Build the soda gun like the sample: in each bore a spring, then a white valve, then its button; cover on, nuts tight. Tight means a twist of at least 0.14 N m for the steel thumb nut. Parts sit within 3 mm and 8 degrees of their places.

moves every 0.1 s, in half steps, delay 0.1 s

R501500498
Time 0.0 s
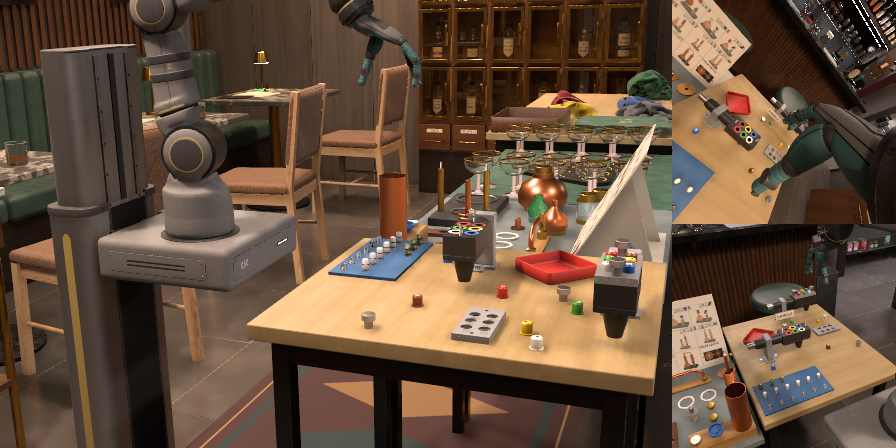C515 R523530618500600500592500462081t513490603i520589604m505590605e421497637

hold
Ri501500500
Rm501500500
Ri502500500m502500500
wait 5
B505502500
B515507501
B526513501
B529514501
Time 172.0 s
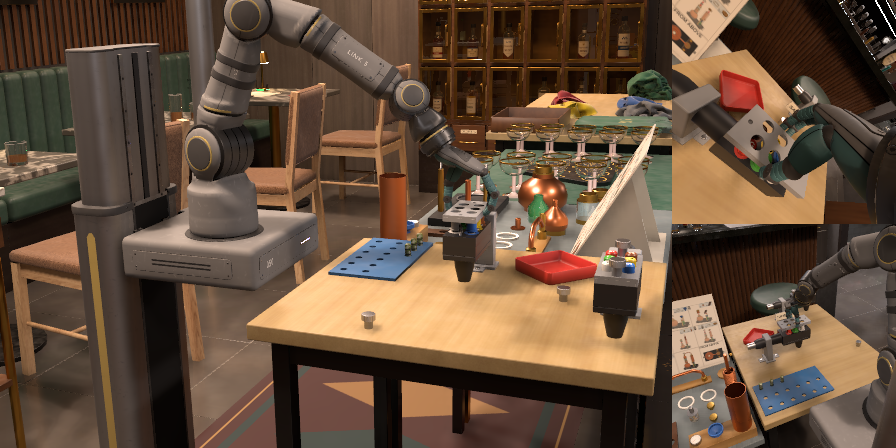C515 R557587608500600501592500461054t513504605i520571605m506571605e465500626

R501522498
R501522498
R500520500
R500516500
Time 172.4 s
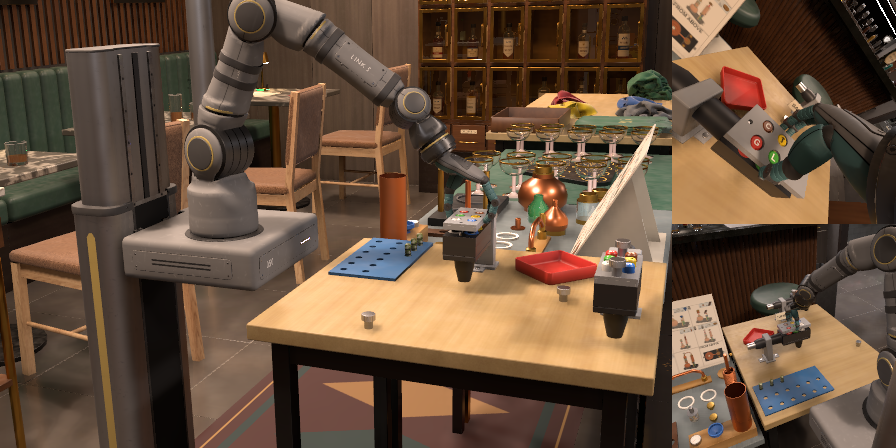C515 R557590608500600501592500461054t513504605i520571605m506571605e467501625

R500512500
hold
R499504497
hold
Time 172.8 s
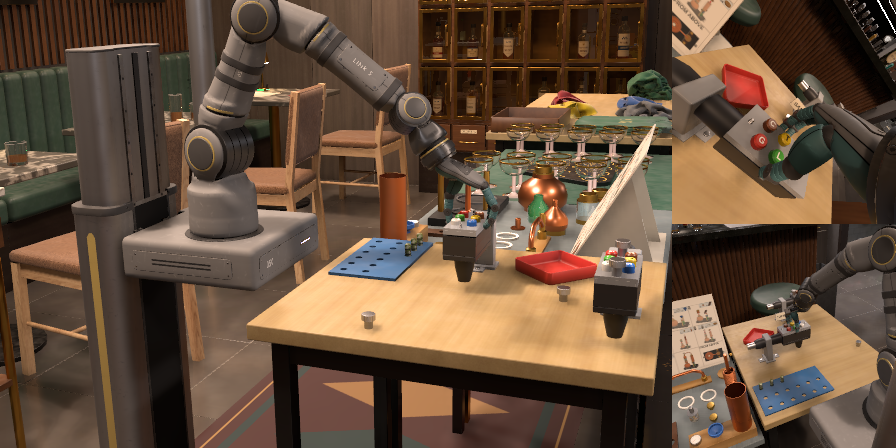C515 R557592608500600501592500461054t513504605i520571605m506571605e468501625

hold
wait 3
Rt501507500i500497500m499497500
Rt500502500i500499500m500499500
Rt500499500i500501500m500501500
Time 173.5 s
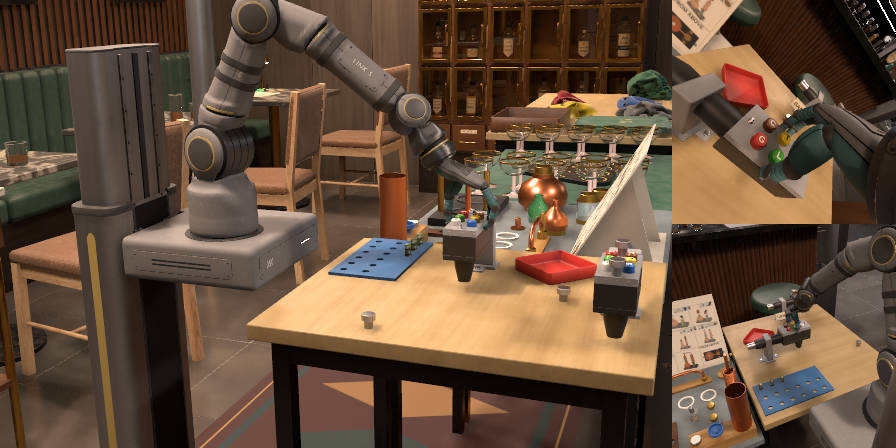C515 R557592608500600501592500461054t513504605i520571605m505571605e468501625

Rt500499500i500501500
Rt500498500i500502500m500502500
Rt500498500i500503500m500503500
Rt500496500i500504500m500504500
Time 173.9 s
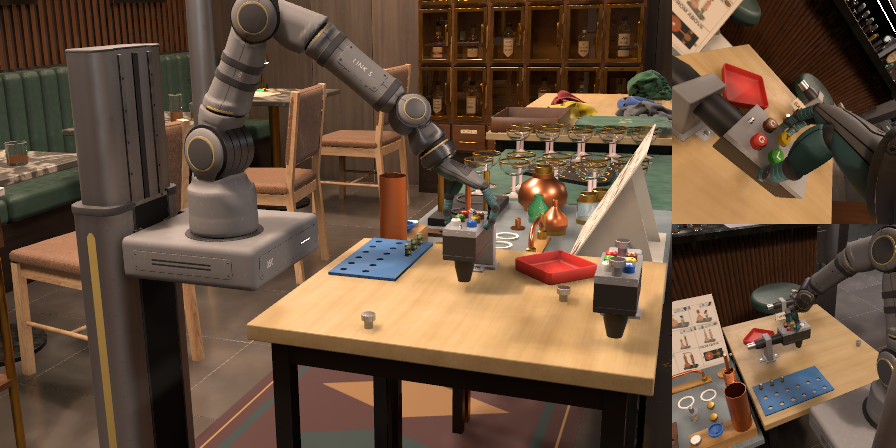C515 R557592608500600501592500461058t513502605i520573605m505573605e468501625

Rt500498500i500505500m500505500
hold
Rt500501500
hold
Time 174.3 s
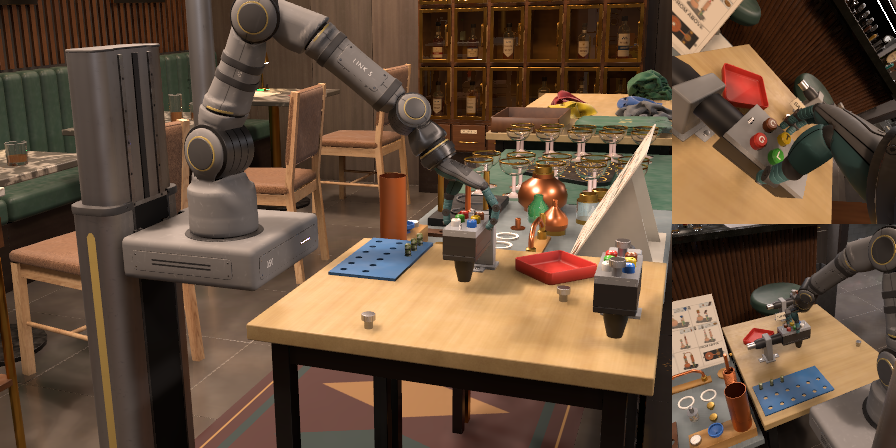C515 R557592608500600501592500461065t513500605i520578605m505578605e468501625

hold
R500482500
R504466498498498499500
R517452487498492499500
R537454473500484500500t500503500i500498500m500497500
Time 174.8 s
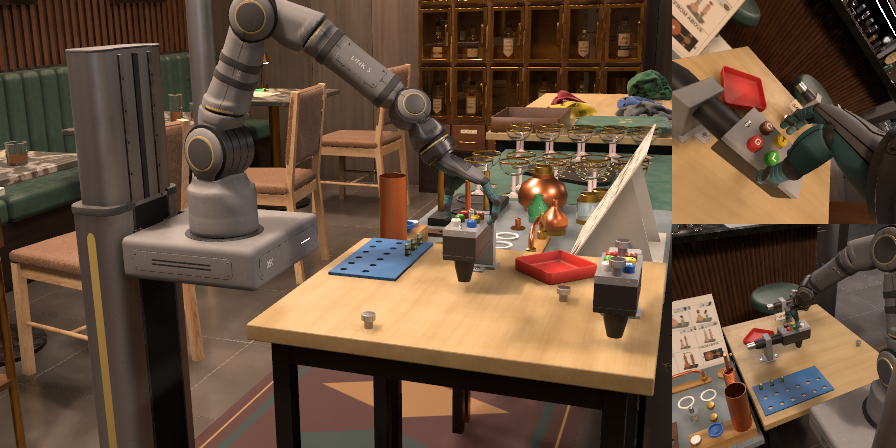C515 R558588608500600500593500462065t513500605i520578605m505578605e466501625

R568478452500472500500t500508500i500492500m500491500e532532426
R593506436500462500500t500512500i500488500m500488500
R608534427500456500500t500512500i500489500m500488500
R611548421501454498500t500510500i500490500m500495500
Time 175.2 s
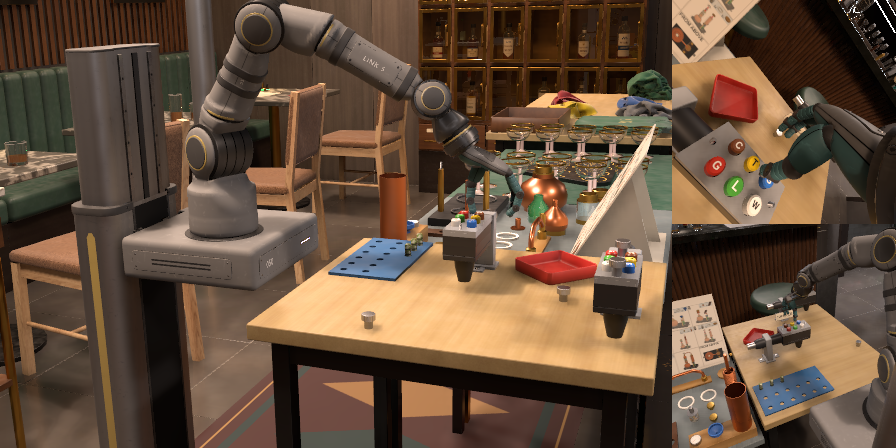C515 R571586599499600500598501480044t513511605i520567605m505567605e473508611

R607562424501454498500t500503500i500495500m500495500
R601574427501458498500t500503500i500497500
R585584438501464498500t500501500m500498500
R568590452499472497500t500506499i500496499m500497499
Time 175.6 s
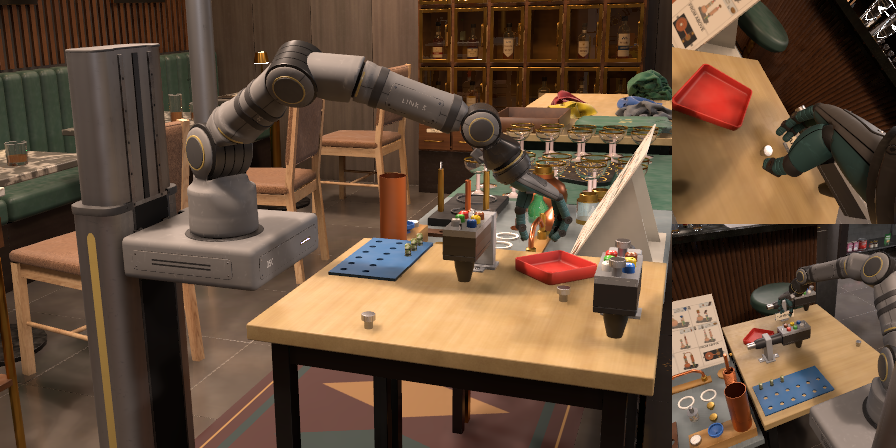C515 R588597587499600500600501504034t513515605i520562606m505563605e487532597

R543582470498482499500t499500500i500499500m500499500
R524566484498490499500t500501500
R509540493
hold
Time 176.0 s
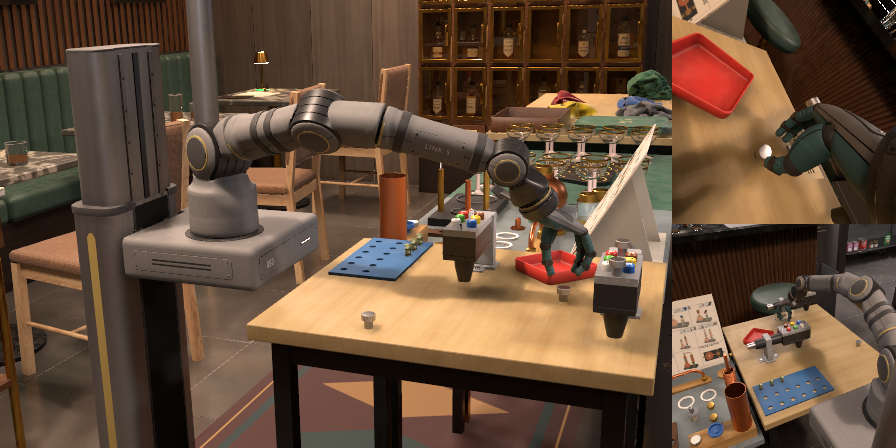C515 R593609583500600500599500513032t513517604i520561605m505562605e494546596

hold
hold
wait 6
R499508502
R499518502
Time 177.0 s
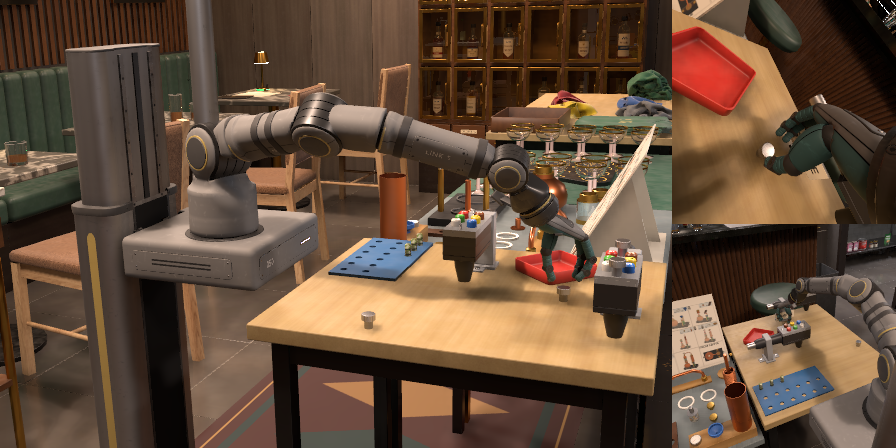C515 R593610583500600500599500513032t513517604i520561605m505562605e494546596

R499526502
R500526500
R500520500
R500514500
